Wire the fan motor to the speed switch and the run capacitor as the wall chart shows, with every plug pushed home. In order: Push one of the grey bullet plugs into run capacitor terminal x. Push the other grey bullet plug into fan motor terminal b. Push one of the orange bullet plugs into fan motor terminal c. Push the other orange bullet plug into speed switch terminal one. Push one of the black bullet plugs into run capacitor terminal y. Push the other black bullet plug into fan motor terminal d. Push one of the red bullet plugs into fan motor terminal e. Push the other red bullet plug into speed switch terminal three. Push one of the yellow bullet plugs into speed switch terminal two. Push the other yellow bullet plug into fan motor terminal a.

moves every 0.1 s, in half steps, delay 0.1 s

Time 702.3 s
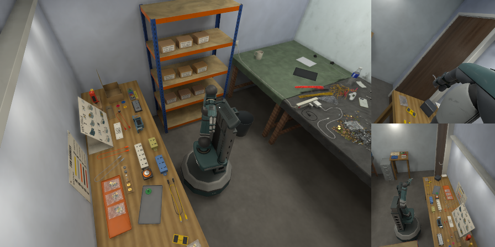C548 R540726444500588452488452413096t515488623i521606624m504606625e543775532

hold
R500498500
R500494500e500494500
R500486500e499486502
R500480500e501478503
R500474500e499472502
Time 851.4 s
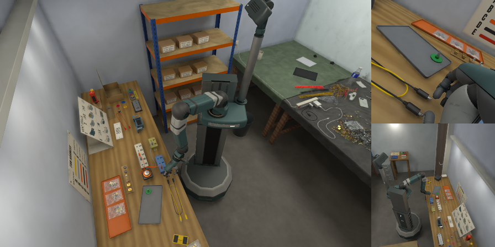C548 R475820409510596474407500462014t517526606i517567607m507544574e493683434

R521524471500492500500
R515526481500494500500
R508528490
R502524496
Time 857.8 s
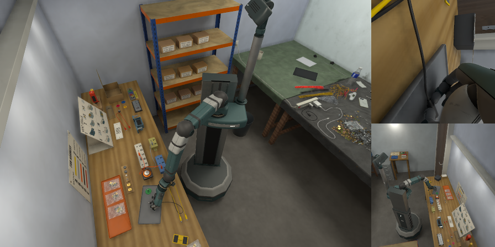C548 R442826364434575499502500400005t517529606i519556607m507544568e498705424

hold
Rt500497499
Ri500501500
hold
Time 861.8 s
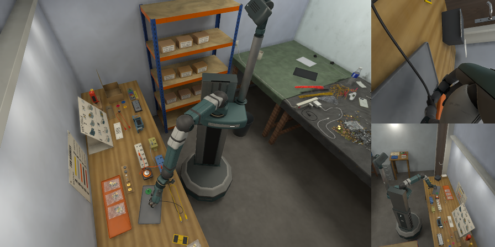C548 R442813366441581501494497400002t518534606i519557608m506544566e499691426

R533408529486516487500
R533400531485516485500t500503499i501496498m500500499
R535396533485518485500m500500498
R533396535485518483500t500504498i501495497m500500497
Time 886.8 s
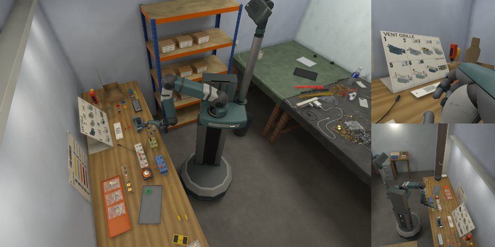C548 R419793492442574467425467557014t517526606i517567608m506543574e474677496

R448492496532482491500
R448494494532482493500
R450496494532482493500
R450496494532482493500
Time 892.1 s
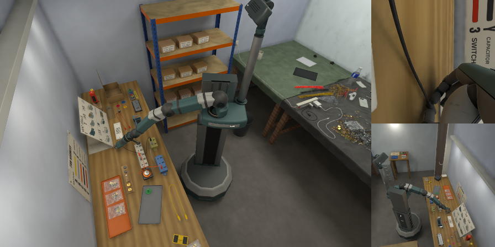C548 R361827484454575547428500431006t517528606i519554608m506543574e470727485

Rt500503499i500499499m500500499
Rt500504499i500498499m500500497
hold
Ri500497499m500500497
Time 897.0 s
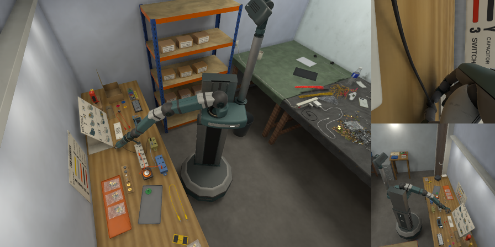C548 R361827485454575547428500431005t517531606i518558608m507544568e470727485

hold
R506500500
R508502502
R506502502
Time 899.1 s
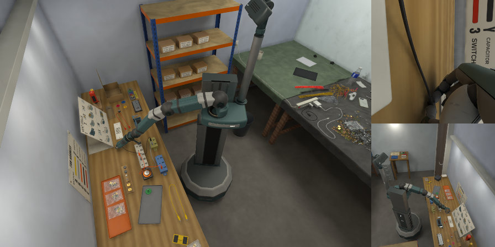C548 R363827485454575547428500431002t518534606i519557608m507544567e470725485

R500480500i501493497m500500497
R500474500t500503499i501495498
R498470500t499502499i500497498m500501499
R500470502m500500501
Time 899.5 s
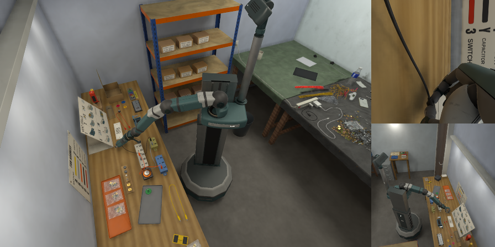C548 R362822485454575547428500431002t518534606i519557609m507544564e469719485

R500480500m500500502
Ri501496498m500500503
hold
hold
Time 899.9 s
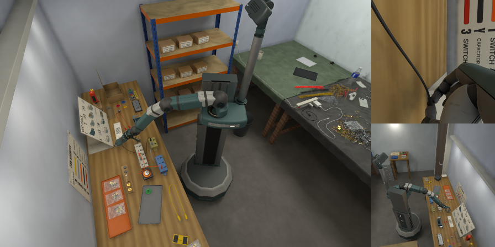C548 R362820485454575547428500431002t517534606i519557608m507544567e468716485

R502484500498502500500t500503499i501494497
R504466500494506500500t501506497i502492495m500500499
R508454498486510499500m500500497
R512454496480516499500t500507497i501491495
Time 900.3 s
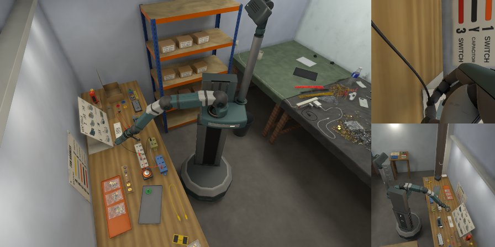C548 R363814484456578545425496434002t518534606i520557608m507544566e468709485

R514456497476520499500t500507497m500500497
R516456497472522501500
R516458497470522501500
R518458497470522501500
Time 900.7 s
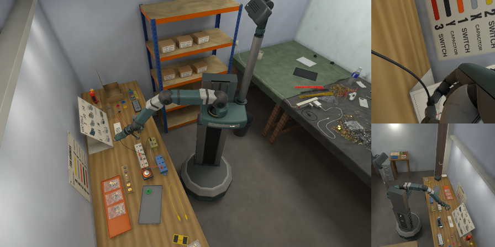C548 R367804483462586533415483450002t518534606i518557609m507544563e469697485

R518458497470522499500
R518458497470522499500
R518458499470524501500
R518460499470524501500
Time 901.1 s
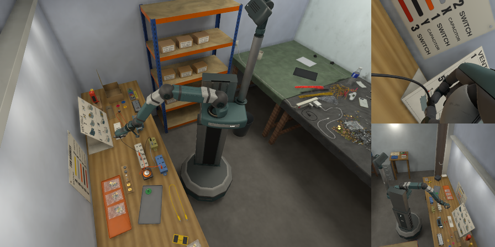C548 R371796482466592521409474467002t518534606i518557609m507544563e471687486

R518460497470522501500
R518460497470522501500
R522462497470522501500
R524468495468522501500
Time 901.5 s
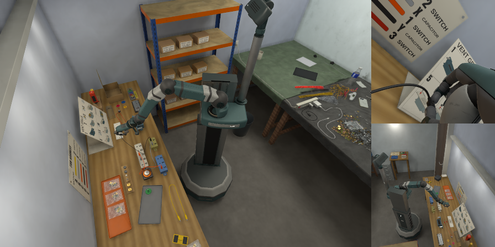C548 R375788481468594505406468489002t518534606i518557609m507544563e474678487

R530478493468522501500
R536486493470520499500
R540494491470520499500
R542498492468520501500
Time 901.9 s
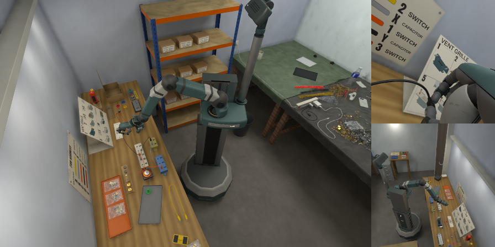C548 R384784478467593486406468514002t518534606i518557609m507544563e476672487

R544502492468520501500
R544502492468520501500
R544504492468520501500
R544506492468520501500
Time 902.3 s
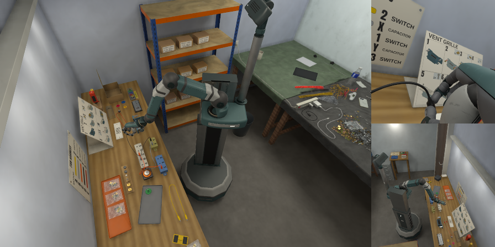C548 R392785476463588472410473533002t518534606i518557609m507544563e478669487

R542512492468520501500
R540520493468520499500
R538526493468520499500
R538528493468520501500
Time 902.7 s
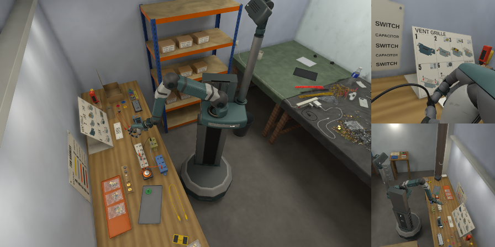C548 R401788474458580457416483551002t518534606i518557609m507544563e477670486

R538530495468518501500
R536532495470518501500
R532536495472516499500
R526542497476514499500
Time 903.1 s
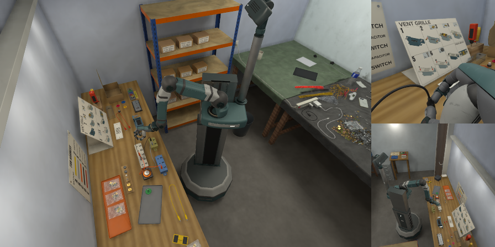C548 R408794473451568446423496564002t518534606i518557609m507544563e475676485

R518550499484508501500
R510554498492504502500
R504550498496502500500
R502542500
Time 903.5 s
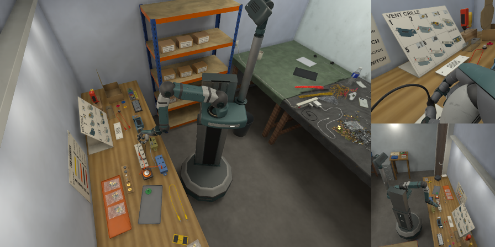C548 R410806472448564443427501568002t518534606i518557609m507544563e471686485

R502524502
hold
R500500500
hold
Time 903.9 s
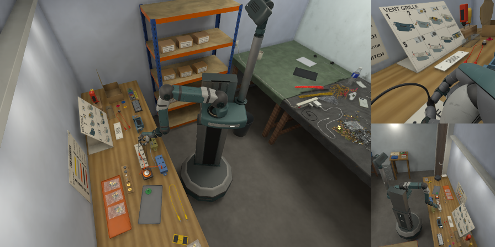C548 R410808472448564443427501568002t518534606i518557609m507544563e470689485

hold
hold
R494502492500498500500
R487506481500496500500
R481510473502494500500
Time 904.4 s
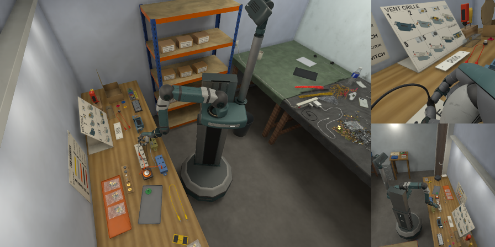C548 R409809470449564442426501567002t518534606i518557609m507544563e470690484

R479510471502494502500
R481510473500494502500
R485510475500496502500
R491514484500496500500
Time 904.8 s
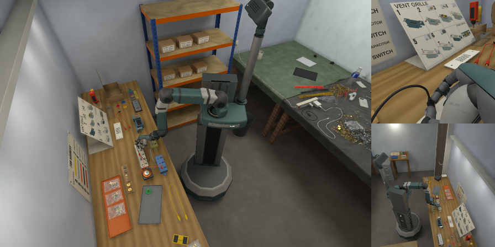C548 R405811465451564441423500564002t518534606i518557609m507544563e470693481

R494516494
R498514498
R500512500
R500510500
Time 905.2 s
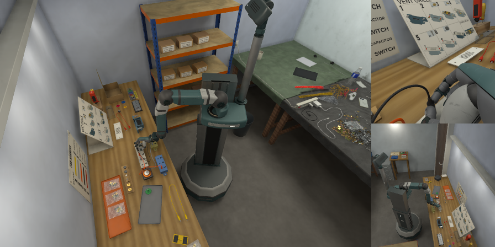C548 R405814463451564440423500563002t518534606i518557609m507544563e469697480

R500508502
R500508502
R502508500
R502508500t500508497i502489493m500501500
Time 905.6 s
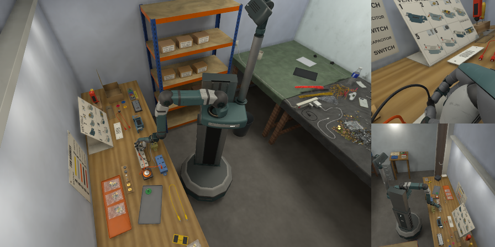C548 R404815464451564440423499563002t518534606i518557609m507544563e469698480

Rt500510496i503488492
Rt500511495i503486491
Rt501513494i504485490
Rt501516492i504484488
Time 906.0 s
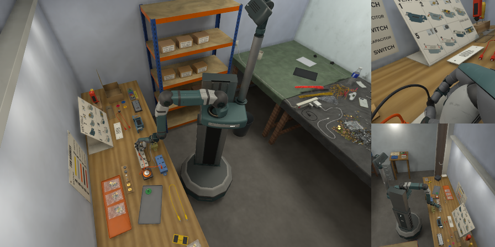C548 R404816464451564441423499563002t518534607i518556608m507545563e469698480

R500506500
R502510500
R502514498
R502516498
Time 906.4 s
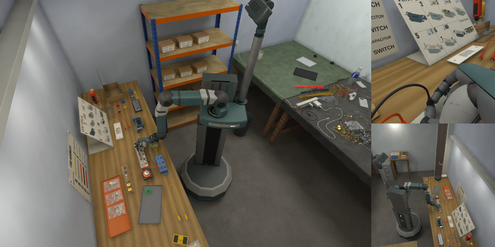C548 R404816464451563440423499563002t519533607i519556608m507545563e469699480

R502516498
R502518498
hold
hold
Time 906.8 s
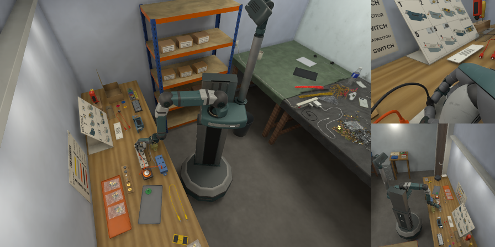C548 R404817464451563440423499563002t519533607i519556607m507545563e469700480

hold
R504504498t499510495i502490494
R504500498t500502499i500498499
R504498498t500498500i500501500
Rt500496501i499504500
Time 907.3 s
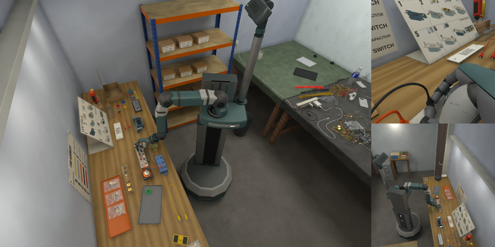C548 R404817464451564441423500563003t519533607i518557608m507545563e469700480

Rt500493501i499507499m500499502
Rt499497500i499507500m500499505
Rm500500506
Ri500501500m500500506
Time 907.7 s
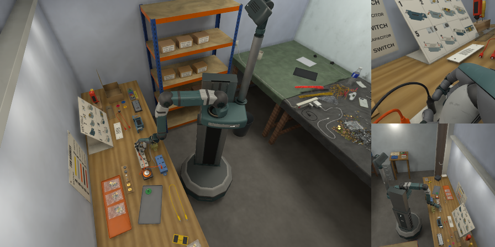C548 R405817463451564440422500563011t518528607i518564607m507544566e469699480

R500498500t499498499i500503500m499500505
R500486500m499499505
R500472502m500499503
R504460506
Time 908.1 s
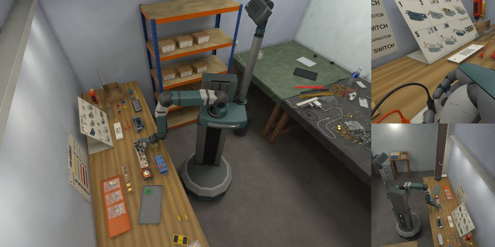C548 R405815463451564440423500563014t517527606i518567608m506544573e469697480

R510456510500502500500
R515454517500502500500
R519454521500504500500
R517448521
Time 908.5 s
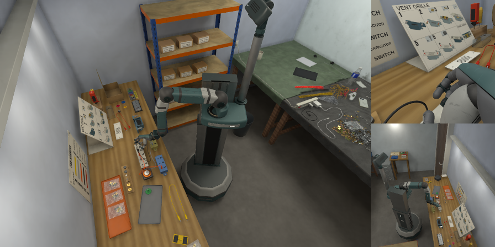C548 R407806467450564441424499565014t517526606i517568608m506543574e471687482

R509446516502502500500
R497450516508498498500
R485458519516496499500
R473474527524492497500
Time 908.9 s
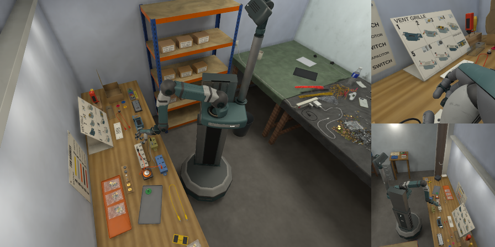C548 R408795471450566444424497565014t517526606i517568608m506543574e475676485

R465490535530490495500
R460498541532488495500
R458502544534486493500
R460502547534486493500
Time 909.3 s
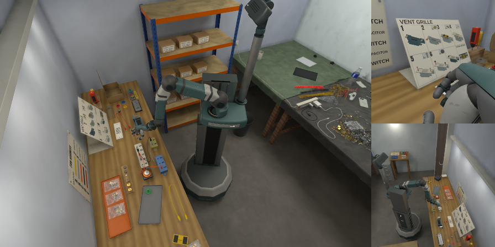C548 R401793479457579456418486556014t517526606i517568608m506543574e475674489

R462502547534484493500
R462502549534484493500
R464500549532484491500
R464498549532484491500
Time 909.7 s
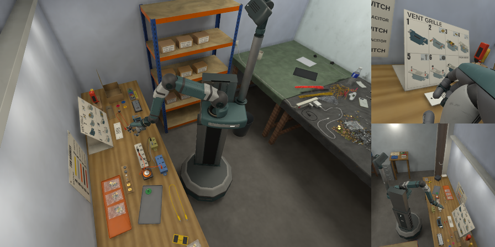C548 R393794489466590473412479542014t517526606i517568608m506543574e475675493

R466498551532482491500
R468498551532482491500
R468498551530482491500
R468498553530480489500
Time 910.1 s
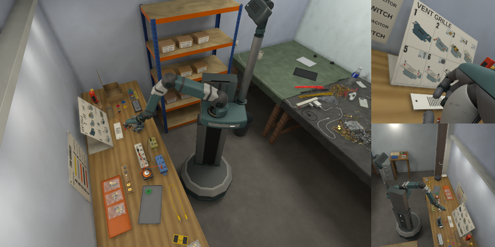C548 R385794501475597493405477522014t517526606i517568608m506543574e474677497

R470500553530480489500
R472502553530480489500
R474508551530478489500
R478516551528478489500
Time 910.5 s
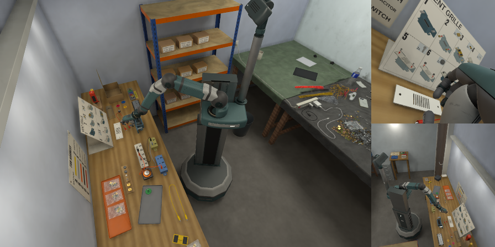C548 R380795512483598510402482505014t517526606i517568608m506543574e473681501

R478522549528478489500
R480528545526478489500
R482532545526476489500
R482532545526476489500
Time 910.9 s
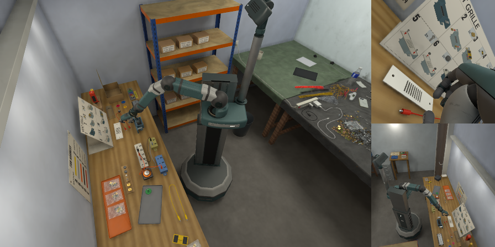C548 R376800522488596527401492486014t517526606i517568608m506543574e471691505

R482532545526476489500
R484534547526476489500
R486536546524476489500
R491540536518480491500
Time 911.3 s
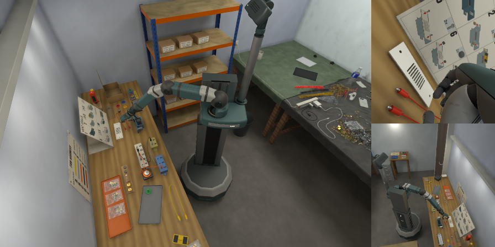C548 R372807533490590543406505467014t517526606i517568608m506543574e470703508

R493544528514486495500
R495544518508492496500
R498538508504496498500
R500522502
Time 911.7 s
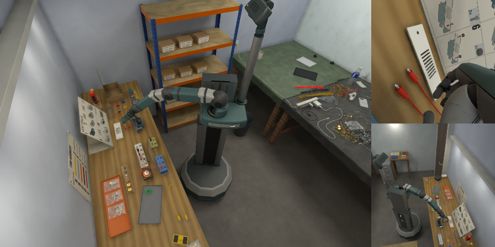C548 R370816538490586550409513460014t517526606i517568608m506543574e471716510

hold
hold
hold
hold
R506508492
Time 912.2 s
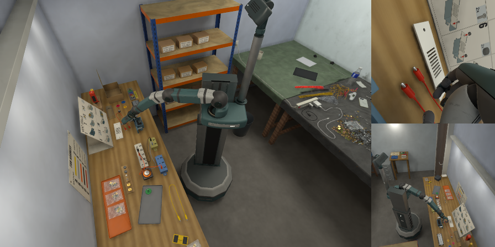C548 R371818538489586550409512459014t517526606i517568608m506543574e471716510

R513518486500498500500
R513526484
R510528488
R506528492
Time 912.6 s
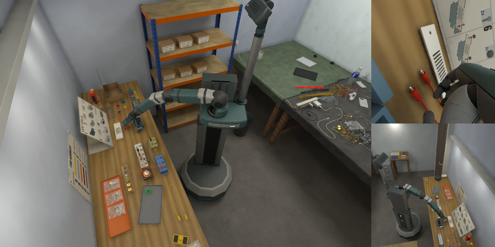C548 R373822536489586550410512458014t517526606i517568608m506543574e471718509

R502524496
R500520498
R502518500
R500514500
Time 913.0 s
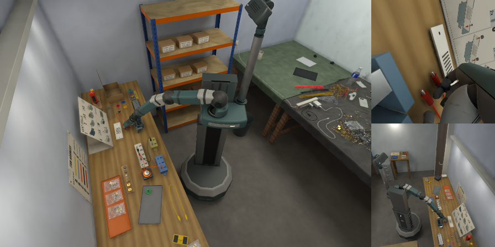C548 R373826535488586550410512458014t517526606i517567607m506543574e471722508

hold
hold
Rt500505500i500496501
hold
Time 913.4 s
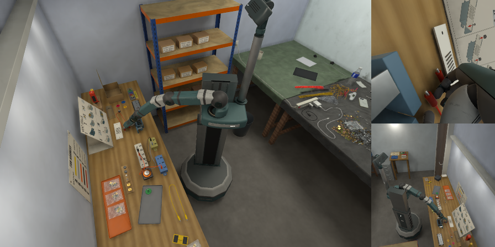C548 R373827535488586550410512458014t517526606i517567607m506543574e471723508

Ri500496501
Rt500502500i500495500
Rt500502500
Rt500502500i500495500
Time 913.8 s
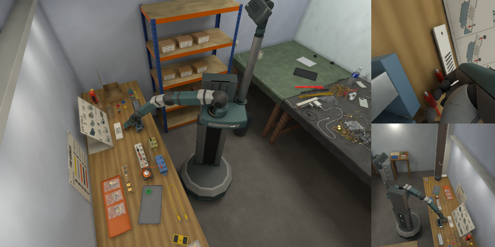C548 R373827535488586550410512458006t517531606i518562608m506543574e471723508

Rt500503500i500495500
Rt500503500
Rt500503500i500495500
Rt500500499i500499499
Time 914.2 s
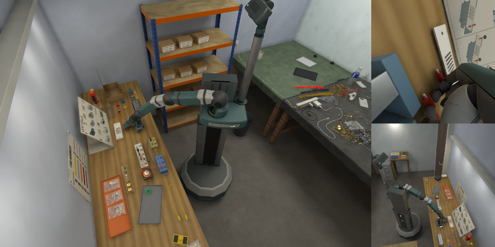C548 R373827535488586550410512458001t517534607i518558608m507543574e471723508

Rt501501498i501497498m500500497
hold
Rt501503499i501496499m500500497
Rm500500497
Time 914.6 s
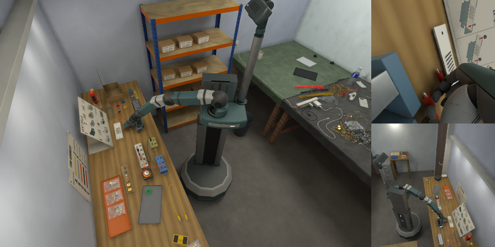C548 R373827535488586550410512458001t518534605i519558607m507543571e471723508

Rm500500497
Rm500500497
Rm500500497
R504504500
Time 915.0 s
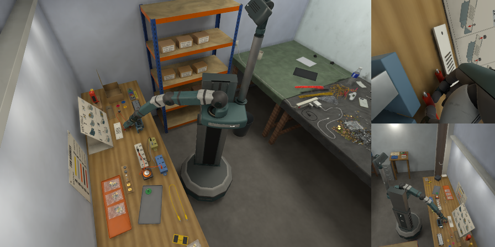C548 R373827535488586550410512458001t518534606i519557608m507543567e471723508

R505500486492506498500
R507496468484512495500m500501498
R505492460482516493500
R503488460480518493500t499502500m500501500
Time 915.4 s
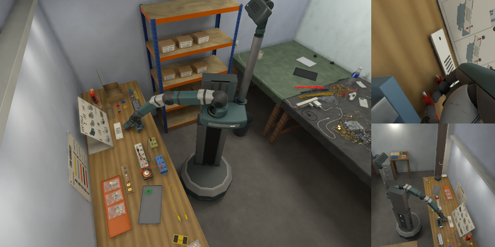C548 R374827528496591541407511466002t518534606i519557608m507544564e471720506

R501488462480520495500i500498499m500500502
R503490462480522497500
R501492460480522497500t500502499m500499502
R501490462480524497500i500497499
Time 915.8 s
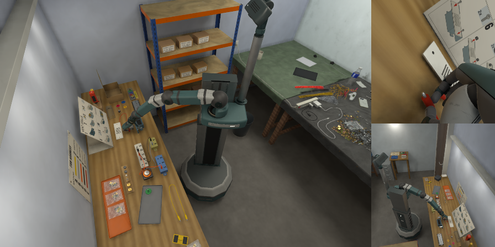C548 R375825521502596529403509477000t517535606i519556607m507544567e470717504

R501494464480524497500m500500501
R499498464480526499500t500501500
R499502464480526499500t500504501i500496501m500500507
R499500464480526501500
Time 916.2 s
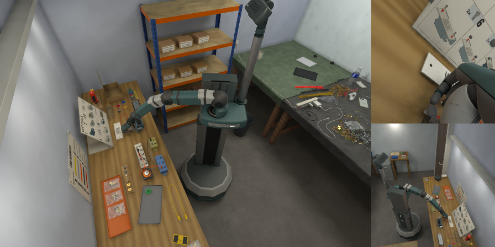C548 R375824513507599513400508495000t517537606i519554607m507543569e469716501

R499500466480526503500t500504500
R497500466480526503500t500504500
R497500472484522503500t500500499i500498499
R499500484492512502500t501502499i501497498m500500498
